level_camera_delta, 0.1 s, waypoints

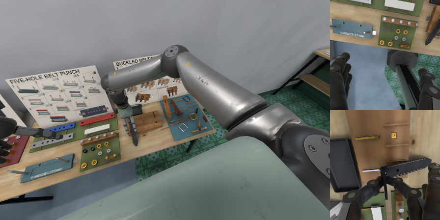R -223 616 364, 1 100 -3, 30 -3 -95, 0, tips 0 -9 144, 23 86 142, 0 6 146, -23 81 144. L -441 361 120, 0 100 0, 93 0 37, 126, tips 0 76 145, 23 -74 147, 0 -74 147, -23 -74 147. Base. Head -22 54. Camera 708, 0 81 59, 100 0 0

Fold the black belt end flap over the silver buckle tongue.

R499501501500501499500t500517491i500500500m500469480r500500500 L500500500500500500500 B500500500 E501500
